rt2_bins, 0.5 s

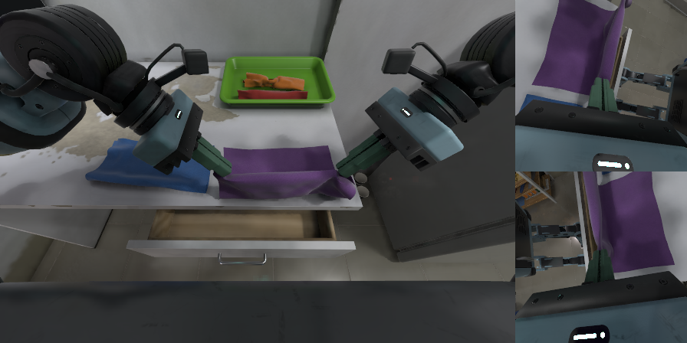R 406 -151 240, -16 57 -81, 99 5 -16, 2. L 408 58 239, -10 -58 -81, -99 -6 16, 2. Base. Head 0 57. Camera 234 0 497, 54 0 -84, 0 -100 0

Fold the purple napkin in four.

0 159 128 113 127 137 128 246 156 129 113 128 138 128 246 128 128 128 128 128
